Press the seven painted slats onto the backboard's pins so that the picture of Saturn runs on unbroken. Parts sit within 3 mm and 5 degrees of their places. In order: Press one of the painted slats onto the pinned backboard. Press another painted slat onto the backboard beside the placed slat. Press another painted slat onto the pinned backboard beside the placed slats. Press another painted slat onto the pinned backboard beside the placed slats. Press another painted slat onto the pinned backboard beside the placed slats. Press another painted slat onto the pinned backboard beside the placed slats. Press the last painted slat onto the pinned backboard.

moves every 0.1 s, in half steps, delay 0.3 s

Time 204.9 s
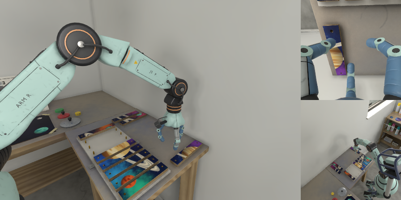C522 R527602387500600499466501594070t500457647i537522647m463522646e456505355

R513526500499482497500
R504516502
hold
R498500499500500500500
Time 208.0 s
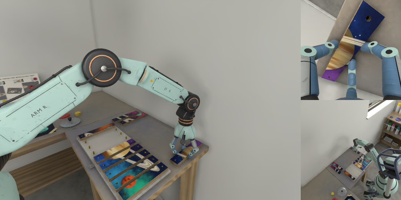C522 R536616387501600499432501573045t500465647i524516645m477516645e464516357

R462428504
R429440510
R398466513499502502500
R384486514499502502500
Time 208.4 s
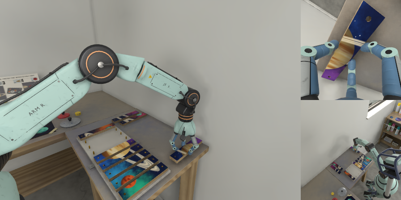C522 R534607387501600499432501573044t500465647i522516645m478516645e459508356

R379494515
R377498515
R381500515499502502500
R379500515
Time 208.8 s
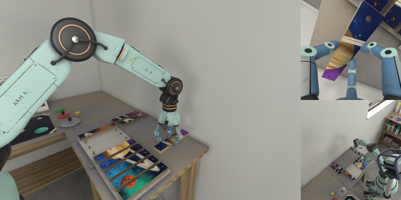C522 R512601389501600499433501574044t500465647i522516645m478516645e442493355

R379500515
R379500516
R379500516499502502500
R381502515
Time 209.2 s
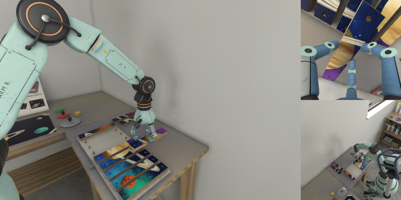C522 R486601392501600499433502575044t500465647i522516645m478516645e427484353

R387504514
R401512512
R421522511502502501500
R452526508
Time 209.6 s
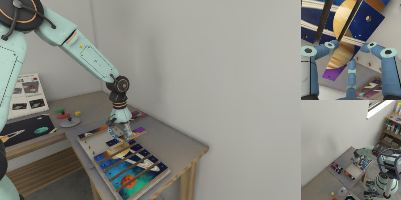C522 R460601395501600499434502575044t500465647i522516645m478516645e415479349

R478522505
R493512501
hold
hold
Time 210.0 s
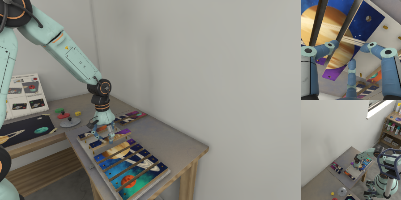C522 R445605397502600499435502576044t500465647i522516645m478516645e412478350

hold
R500502500
R501508498
R502510496
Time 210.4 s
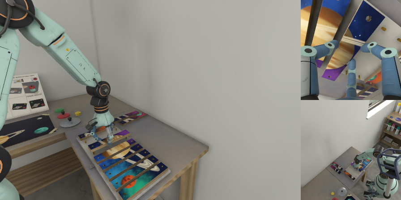C522 R445606397501600499435501576044t500465647i522516645m478516645e413478350

R502510496
R501510498
R500510500
R500510500
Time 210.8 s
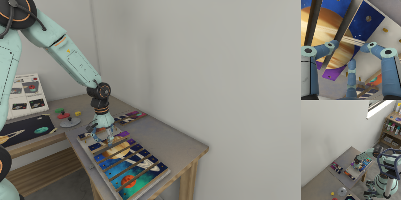C522 R445608396501600499435501576044t500465647i522516645m478516645e413479351

R500512500
R500512500
R498510499
R498510499
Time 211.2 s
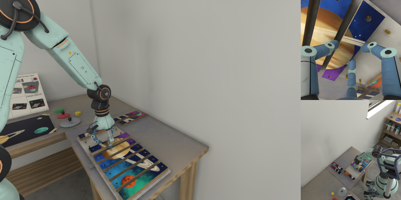C522 R445611396501600499435501576044t500465647i522516645m478516645e415480353

R500512500
R500512500
R500510500
hold
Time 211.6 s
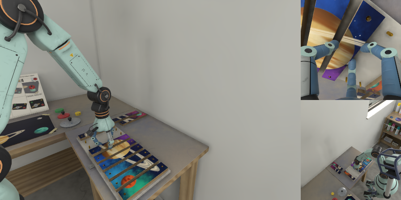C522 R445613396501600499435501576043t500466646i522516645m478517645e415481354

hold
R500506500t500508498
Rt500504499i498498499m502497499
R499504502t500499500i501500500m499500500
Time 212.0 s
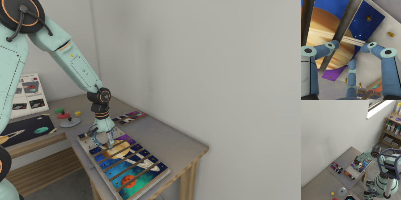C522 R445613396502600499435502576043t500466646i522516645m478516645e415481355

R498502504t500497500i503501500m498501500
R498496504t500496500i505502500m496503500
R499486502t500491500i512506501m488505501
R498466504t500490500i511505501m488504501
R501450512t500491500i509503501m490503501
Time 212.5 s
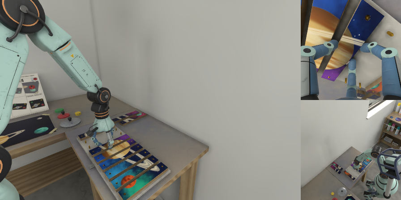C522 R445613397501600499435502576048t500462646i524517645m477517645e415481355

R504452546t500497501i505501501
R508464584499498502500t500503501m497500501
R508480606t500505500i502500500
R510494612
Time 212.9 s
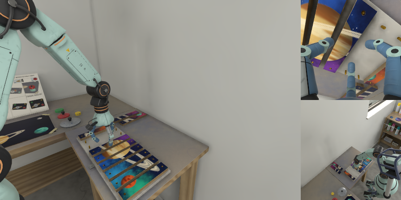C522 R445604401501600500435501576070t500453646i535522646m465521646e413479351

R508500611
R509502614
R508502611
R511502610
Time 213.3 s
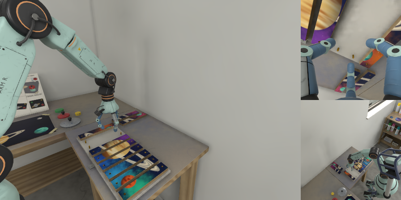C522 R447602425500600498434501575069t500457646i536522646m463521647e416486364

R509500609503498499500
R510502612
R509504609
R509510605
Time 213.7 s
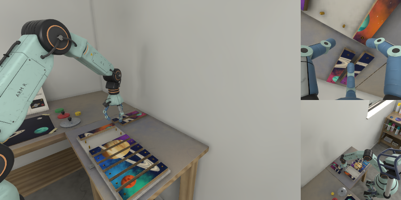C522 R449602449500600498434501575069t500457646i537522646m463521647e420499379

R507522590
R505532567
R504532538
R504526515
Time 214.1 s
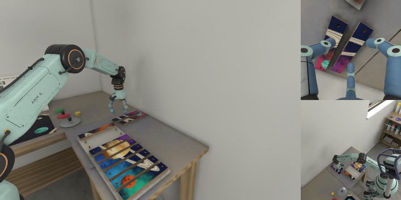C522 R450604471500600498433501575069t500457646i537522646m463521647e422518393

R502514505
hold
hold
hold
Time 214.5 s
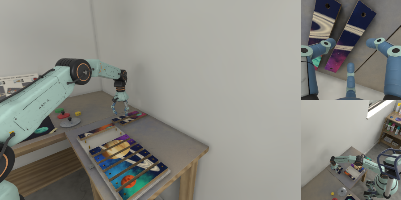C522 R451609476500600499433501575069t500457646i537522646m463521647e423526397

R498516499498500499500
R496530498
R498532499
R500526500
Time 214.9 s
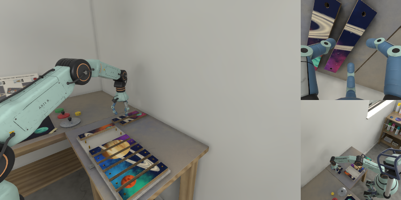C522 R451610476501600499433501575069t500457646i537522646m463521647e423526398

R501516498
hold
hold
hold
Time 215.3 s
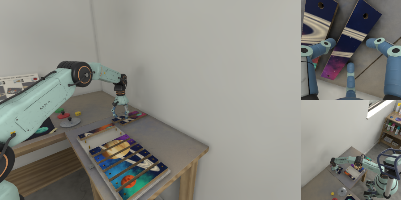C522 R450616476501600499433502575069t500457646i537522646m463521647e423528398

Rt500505500i496497500m504497500
hold
Rt500505500m504497500
Rt500505500i496498500m505497500
Rt500505500i496498500
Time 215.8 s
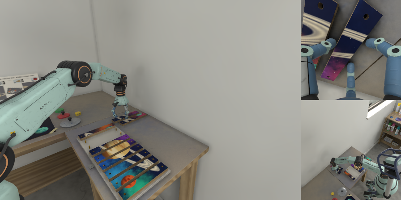C522 R450616476501600499433501575064t500461647i534520646m465520647e423528398

Rt500505500i496498500m505497500
Rt500499500i496497500m505497500
Rt500499500i496497500m500499500
Ri496497500m499500500
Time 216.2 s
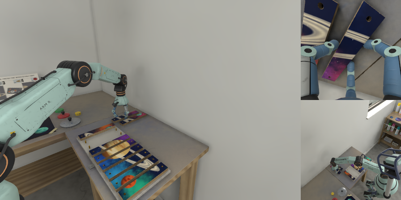C522 R450616476501600499433502575055t500465647i530518647m469518647e423528398

Ri496497500
Ri496497500
Rt500503499i498498499m503498499
Rt500507498i495496498m507496498
Rt500510497i491493496m512493496
Rt500510497i490493496
R499500502t500511498i491492497m507494498
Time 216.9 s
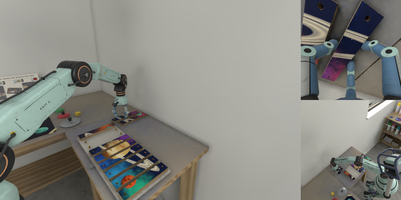C522 R450616476501600499433502575051t500464647i526516647m471517646e423528398

R499492502i495492498m502494499
R500478500t500510498i498492499m500494500
R499456493m500493499
R497432483
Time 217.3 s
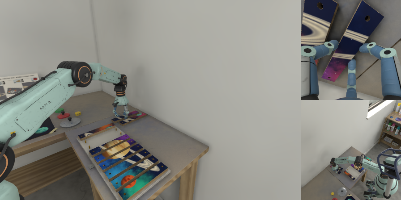C522 R450616476501600498433502575043t500464647i520515645m478516645e423528398

R491430460i495494497m505495498
R483452425
R480476399
R478490389
